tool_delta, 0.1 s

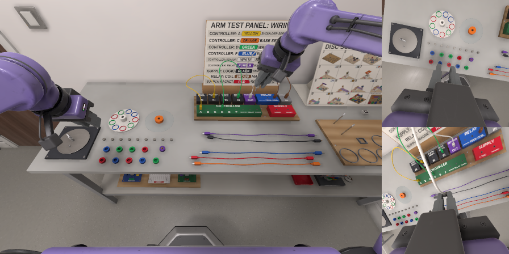R 235 320 445, -8 95 32, 97 15 -20, 11. L -291 350 296, 0 93 37, 100 0 0, 21. Head 0 52. Camera 595, 0 78 62, 100 0 0

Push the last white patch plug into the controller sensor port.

R497526555497519483489 L500500500
